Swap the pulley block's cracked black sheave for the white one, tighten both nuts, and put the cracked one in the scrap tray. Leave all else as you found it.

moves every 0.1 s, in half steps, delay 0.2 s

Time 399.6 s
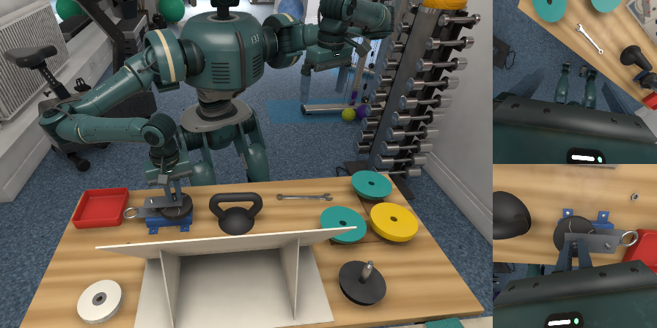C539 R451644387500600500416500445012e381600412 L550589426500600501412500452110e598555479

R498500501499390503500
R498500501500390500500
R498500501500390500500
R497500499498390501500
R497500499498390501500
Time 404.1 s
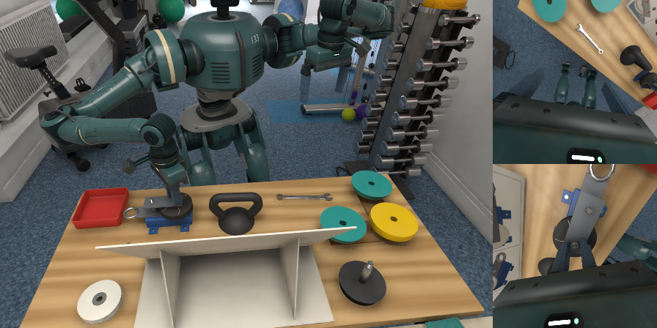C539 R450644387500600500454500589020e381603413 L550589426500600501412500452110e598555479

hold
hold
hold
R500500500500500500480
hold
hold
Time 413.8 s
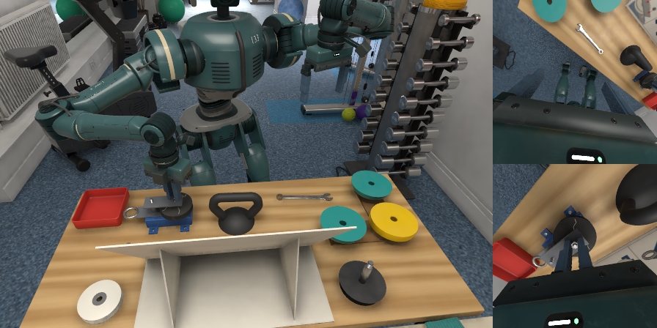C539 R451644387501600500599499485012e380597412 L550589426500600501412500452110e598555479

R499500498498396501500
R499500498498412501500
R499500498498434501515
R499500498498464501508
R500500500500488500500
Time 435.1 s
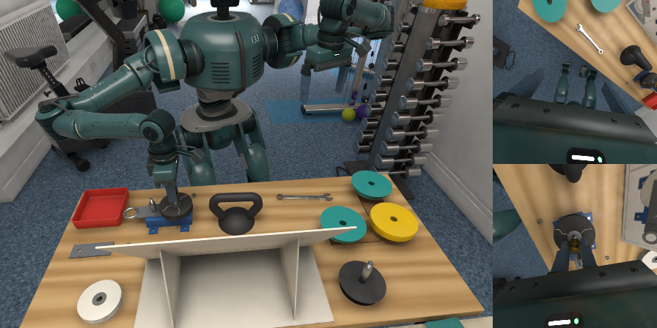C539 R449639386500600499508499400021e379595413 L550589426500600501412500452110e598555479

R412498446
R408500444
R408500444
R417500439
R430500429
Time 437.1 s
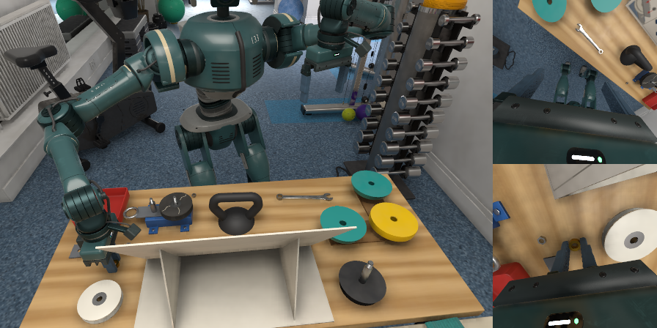C539 R417663349500600500508500400022e380600414 L550589426500600501412500452110e598555479

hold
R500500500
R500490500
R500476500
R502452499
R502430499
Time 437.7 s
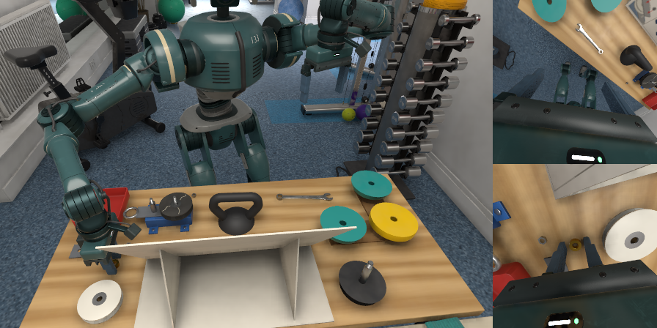C539 R418662350500600500508500400033e379599414 L550589426500600501412500452110e598555479

R500412500
R498404501500500500508
R497416506
R497434511502500499519
R495458516
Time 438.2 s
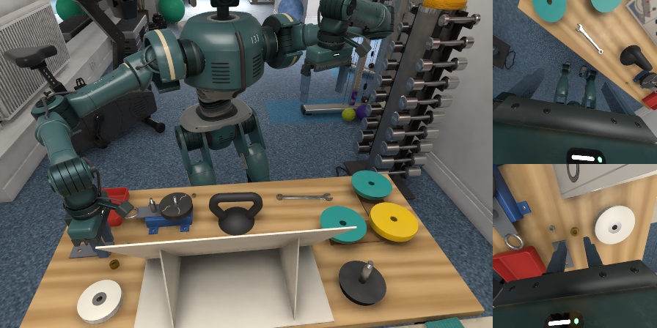C539 R418643349500600500508500400034e378594413 L550589426500600501412500452110e598555479

R493476520500500500517
R492490523
R492494523500500500518
R493498525
R493500525500500500518
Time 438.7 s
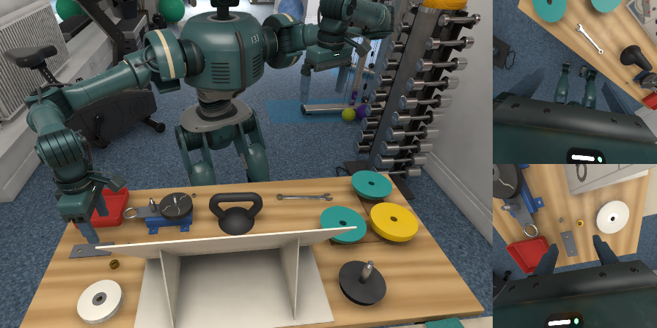C539 R416632355500600500508500400071e374588417 L550589426500600501412500452110e598555479

R495500524
R499500526502500499518
R506500531
R515500535500500500508
R537500541
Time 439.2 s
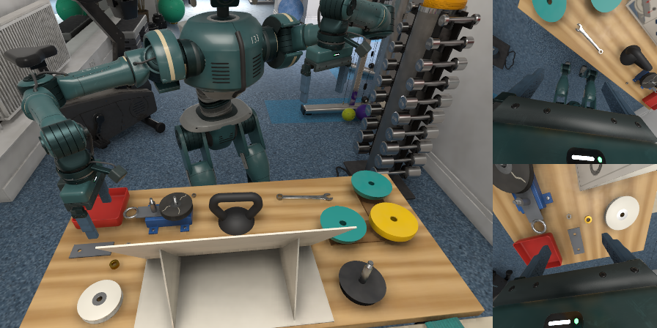C539 R415632362500600500508500400106e370581422 L550589426500600501412500452110e598555479

R559500547
R577500551
R587500552
R590500553
R588502554502500499500
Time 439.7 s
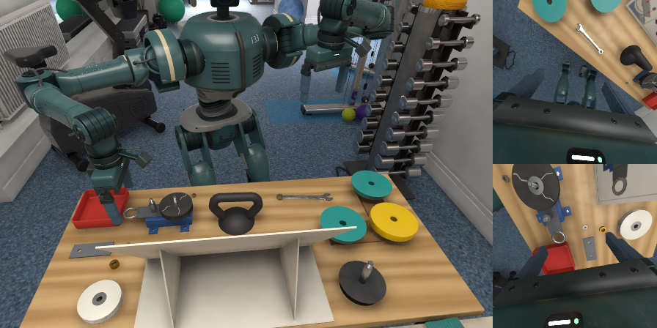C539 R430632374500600500508500400110e372585420 L550589426500600501412500452110e598555479

R580514547
R562526536
R535530521
R512528509
R501518502
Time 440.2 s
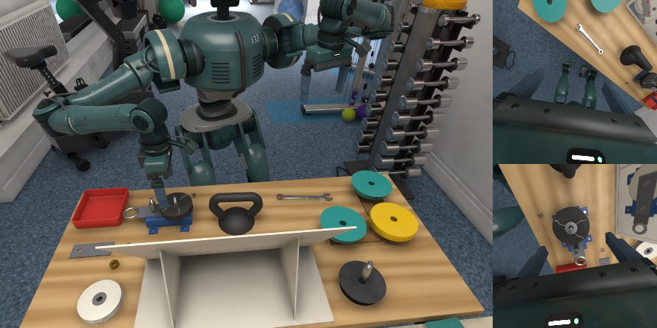C539 R450635386500600500508500400110e381597411 L550589426500600501412500452110e598555479

R500506500
hold
hold
hold
R500508500
R500520500500500500492
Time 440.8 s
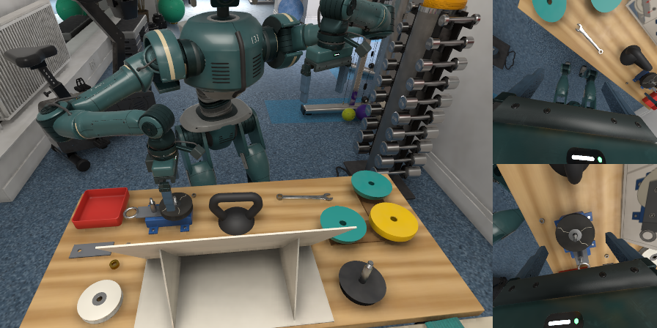C539 R451638387500600500508500400110e381598411 L550589426500600501412500452110e598555479

R502534499
R501542497500500500496
R500538500
R500528500
R500522500
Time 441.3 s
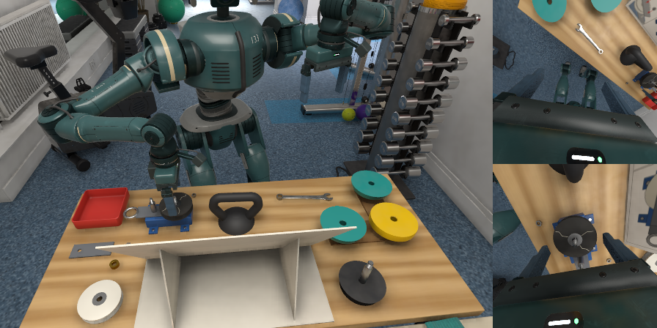C539 R451645387500600500508500400101e381599412 L550589426500600501412500452110e598555479

R500520500
R500518500
R500514500
R500508500
hold
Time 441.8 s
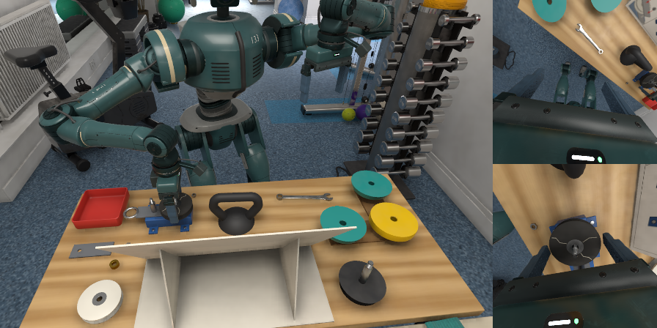C539 R451652387500600500508500400101e381601413 L550589426500600501412500452110e598555479

hold
R500500500500500500460
R500500500500500500460
R500500500500500500460
R500500500500500500460
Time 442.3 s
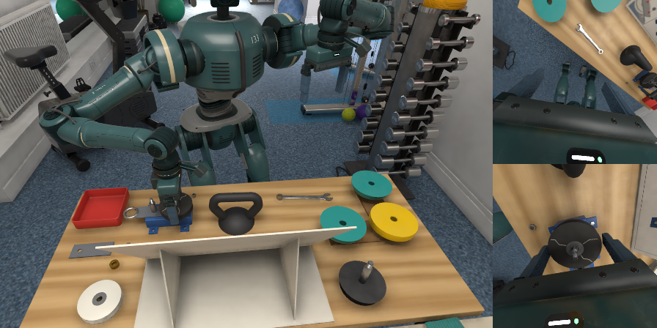C539 R451653387500600500508500400090e381601413 L550589426500600501412500452110e598555479

R500500500500500500490
R500500500500500500490
R500500500500500500490
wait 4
R500490500
R500476500
R500464500
R500456500
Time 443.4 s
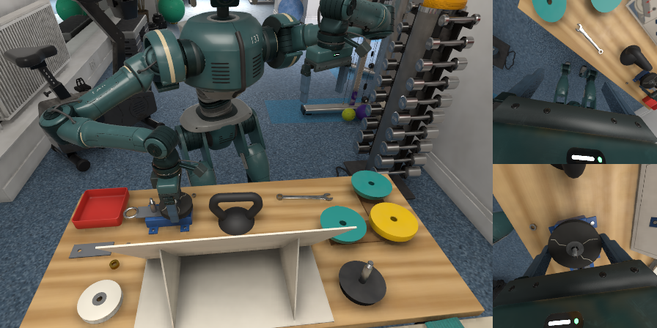C539 R451650387500600500508500400090e381601413 L550589426500600501412500452110e598555479

R500452500
R500450500500498500500
R491442500500494500500
R474438503500490500500
R444458507500478500500
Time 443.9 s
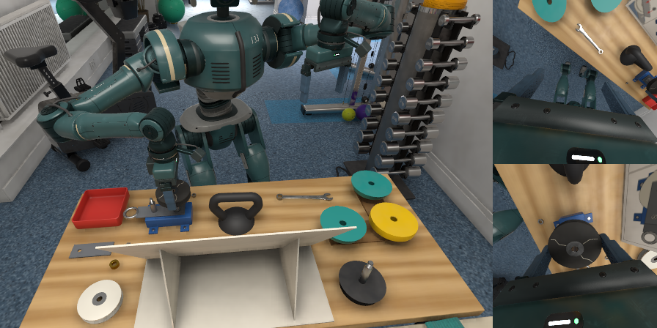C539 R450637387500600500510500401090e381597412 L550589426500600501412500452110e598555479

R414484510500466500500
R401498512500462500500
R401498512498462501500e455372595
R403498511498460501500e473390594
R400498511500460500500
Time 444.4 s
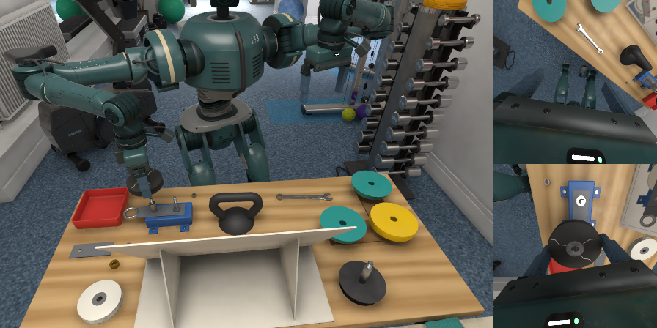C539 R428632390500600500539500408090e366569431 L550589426500600501412500452110e598555479

R398498510501460502500
R400500511499460503500
R406512512498462501500
R416528511498466501500
R448550506501480502500
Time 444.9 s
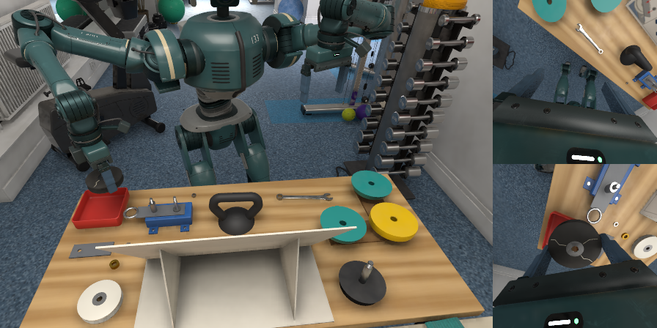C539 R402633393501600500570499428090e364551452 L550589426500600501412500452110e598555479

R482564501501492502500
R498556501
R501534502
R503514501
hold
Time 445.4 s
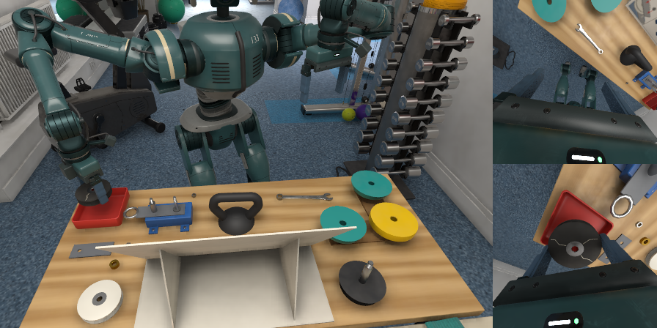C539 R395646394500600500576500436090e364553450 L550589426500600501412500452110e598555479

hold
R500498500
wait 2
R501508502
R501520502
R504534502
R504544502
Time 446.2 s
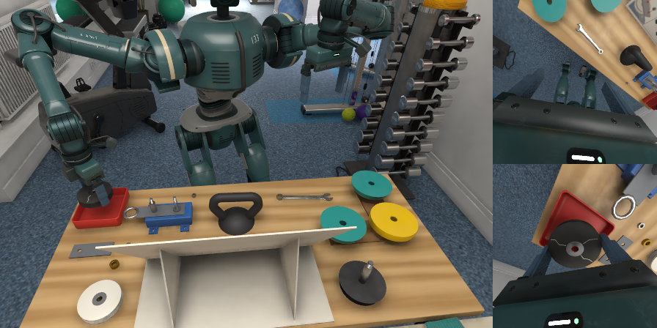C539 R395648394500600500576500435090e364554449 L550589426500600501412500452110e598555479

R503544501
R500540500
R500528500
R500518500
R500512500
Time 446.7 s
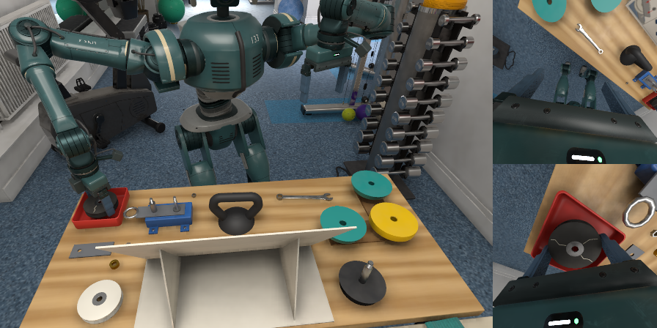C539 R396659394500600500576500435090e364558443 L550589426500600501412500452110e598555479

R500510500
R500506500
hold
hold
R500502500
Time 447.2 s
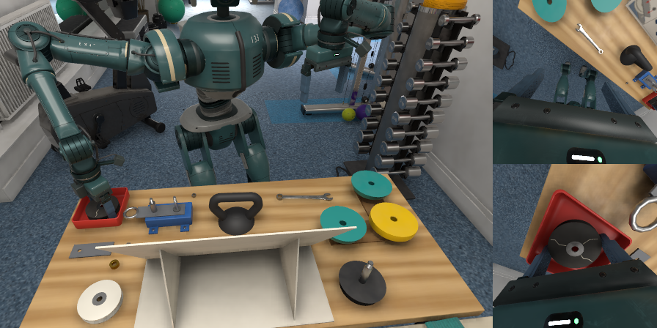C539 R396662394500600501576500435090e364559442 L550589426500600501412500452110e598555479

R500500500500500500514
R500500500500500500507
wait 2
R500498500
R500488500e497498511
R501476502e496494518
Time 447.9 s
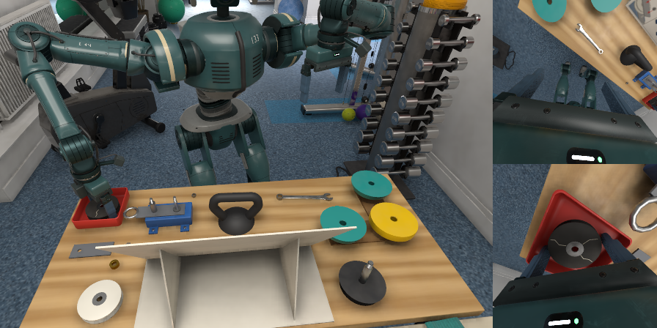C539 R396662394500600501576500435097e364559442 L550589426500600501412500452110e598555479

R501464502
R501456497500500500504
R508456486500510500500
R517464470500522500500
R532480443500542500500
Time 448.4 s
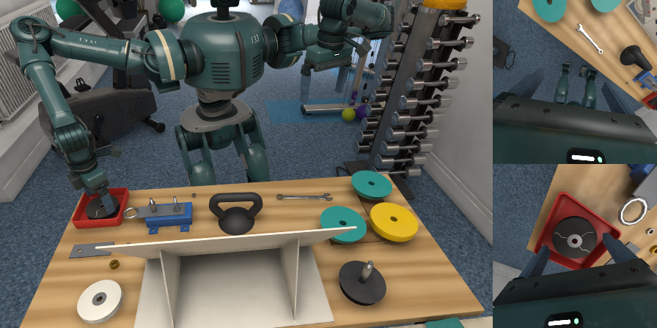C539 R396652393500600500574500433101e363556447 L550589426500600501412500452110e598555479

R547494420499558498506
R551502411499564498500
R548500411500566500500
R543500409502568499500
R535500404500568500503
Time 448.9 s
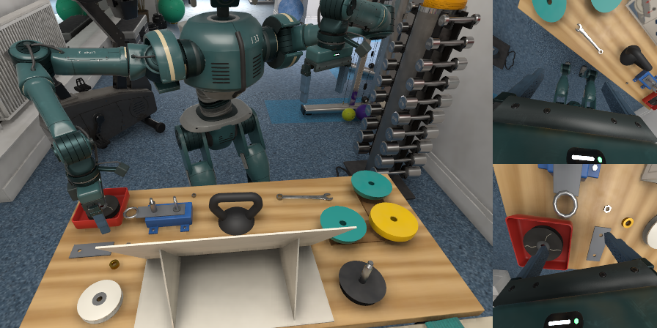C539 R406649375500600500537500407107e364567435 L550589426500600501412500452110e598555479

R527500402500566500500
R523500399498566501500
R517500396498566501500e569558431
R512500396498566501500
R508498406498560501500
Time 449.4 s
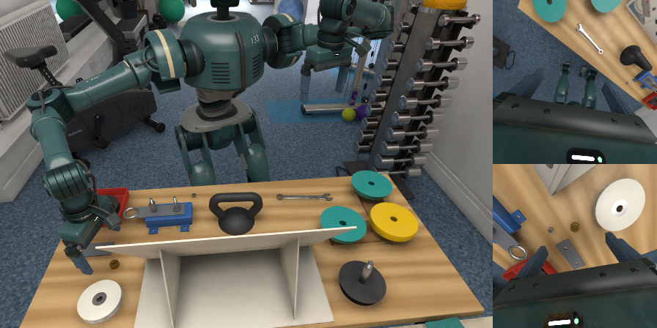C539 R415649345500600501468501405110e380593411 L550589426500600501412500452110e598555479

R507500420498552501500
R504504442497536502500
R501510469497518502500
R498508488497508502500
R498502497498502501500
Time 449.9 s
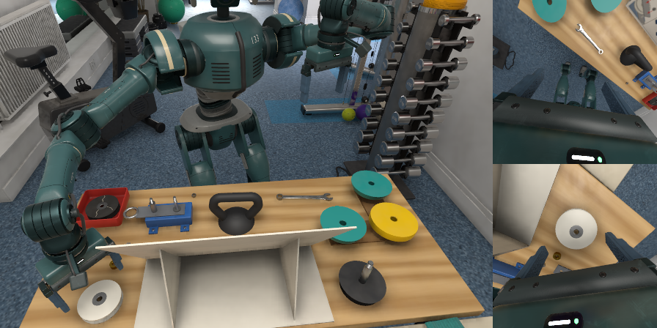C539 R417651327500600501432501426110e397598399 L550589426500600501412500452110e598555479

hold
R499500498
hold
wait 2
R502512499500500500497
R502524496500500500492
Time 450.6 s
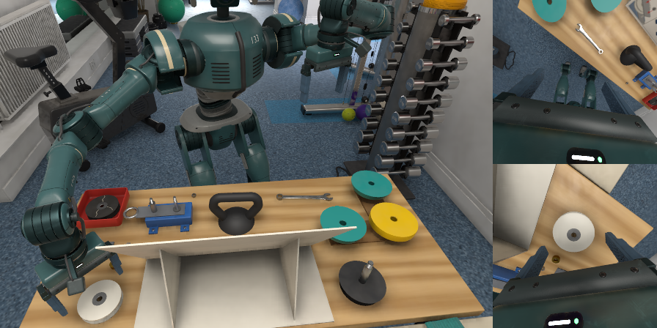C539 R417651327500600500432500427110e397598399 L550589426500600501412500452110e598555479

R506534494
R507538496
R503534498
R500526500
R500522500
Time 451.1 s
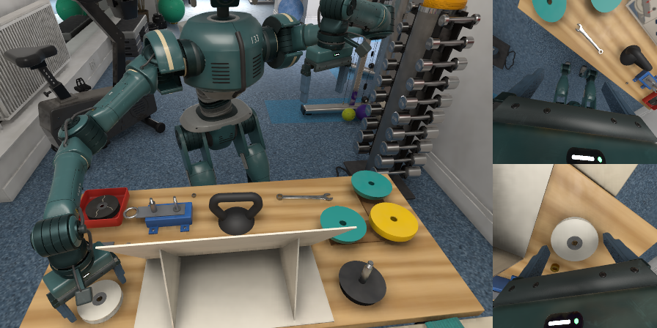C539 R418659326500600500432500427102e400601398 L550589426500600501412500452110e598555479

R502518499
R502510499
hold
hold
R497500499500500500460
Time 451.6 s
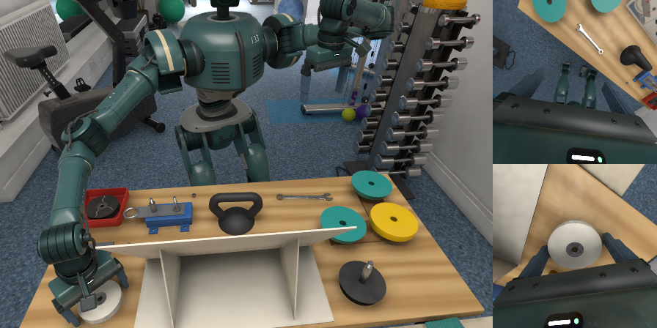C539 R418663326500600500432500427102e401602398 L550589426500600501412500452110e598555479

R498500501500500500460
R500500500500500500460
R500500500500500500460
R500500500500500500490
R500500500500500500490
R500500500500500500490
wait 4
R500488500
R500474500
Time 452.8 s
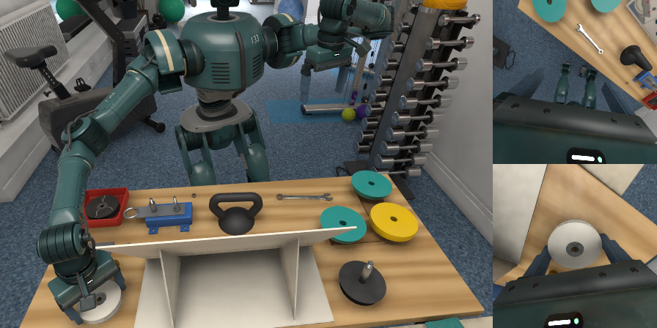C539 R418663326500600500432500427089e401602398 L550589426500600501412500452110e598555479

R500458500
R500444500
R499426503
R499414510
R497424539
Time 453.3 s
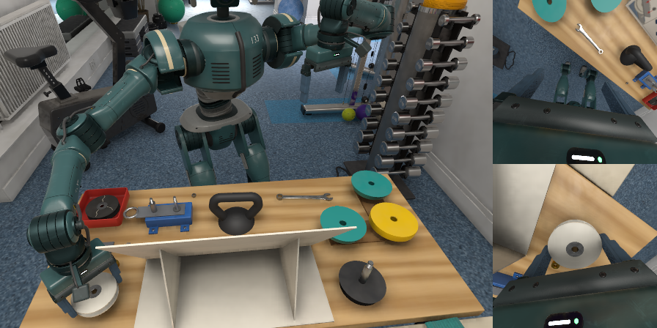C539 R418651326500600500432500427089e398598398 L550589426500600501412500452110e598555479

R491446569
R487472590
R487492599
R494502602502496499500
R504502604502490499500
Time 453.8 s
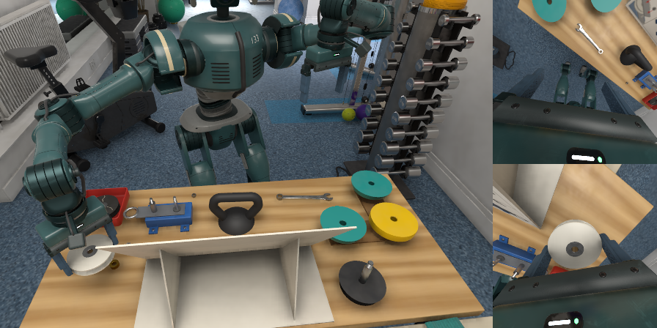C539 R416638344499600499432499427089e380591410 L550589426500600501412500452110e598555479

R524500599502478499500
R545500592502468499500
R563502579502458499500
R578502568502450499500
R586500559502444499500
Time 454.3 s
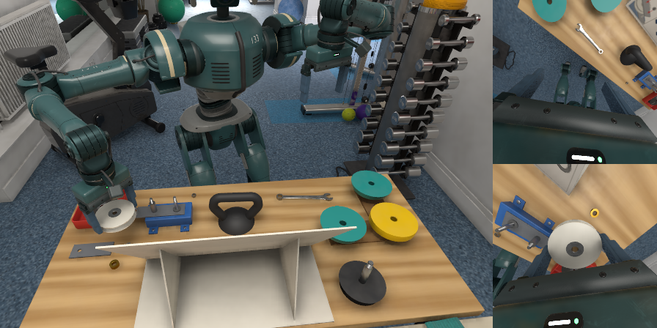C539 R424638370499600499451499413089e370582422 L550589426500600501412500452110e598555479

R589500555502444499500
R581500550502448499500
R573500544500454500500
R552500530500468500500
R531500519500480500500
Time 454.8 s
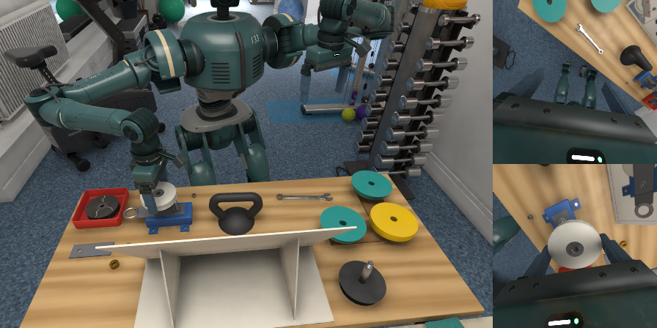C539 R446638384500600500499500400089e378591413 L550589426500600501412500452110e598555479

R515500510
hold
R500498500502500499500
hold
hold
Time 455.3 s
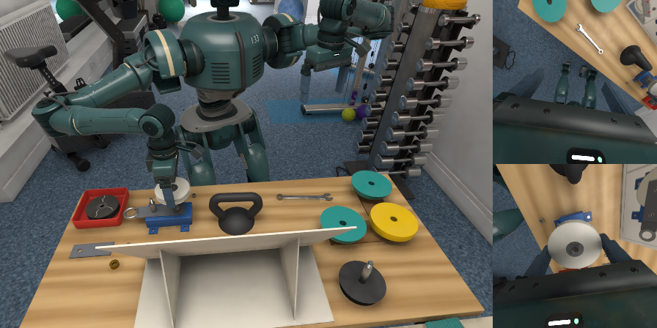C539 R450638387500600500508500400089e380594411 L550589426500600501412500452110e598555479

hold
R500508500
R502516499
R502518499
R500514500
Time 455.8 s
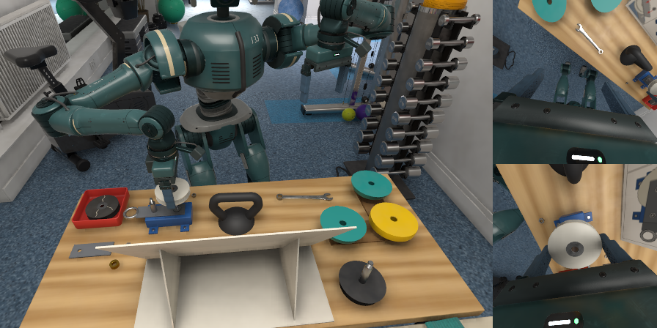C539 R451640387500600500508500400089e380594411 L550589426500600501412500452110e598555479

R500514500
R500516500
R501518502
R500520500
R500522500
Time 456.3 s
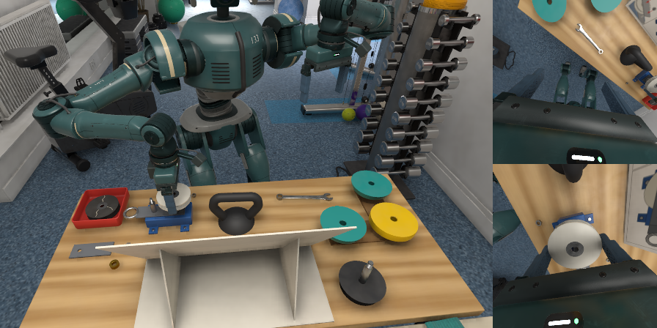C539 R451645387500600500508500400089e380595411 L550589426500600501412500452110e598555479

R500522500
R500524500
R500522500
R500520500
R500516500
